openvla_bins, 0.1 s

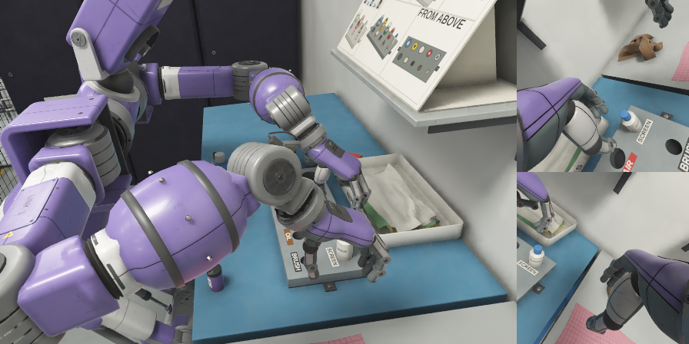R 122 143 552, 8 85 52, 98 -15 9, 63, tips 15 8 124, 21 86 125, 4 85 125, -12 86 122. L 166 66 757, 10 85 51, -90 -14 42, 44, tips 15 -18 124, 23 -76 126, 7 -76 125, -10 -40 66. Base. Camera 597, -8 -85 -52

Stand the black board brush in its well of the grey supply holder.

128 128 128 128 128 128 166 128 128 128 128 128 128 128 128 128 128 128 128 124 119 141 129 126 129 116 128 128 128 128 128 128 128 128 128 128 128 128 128 128 128
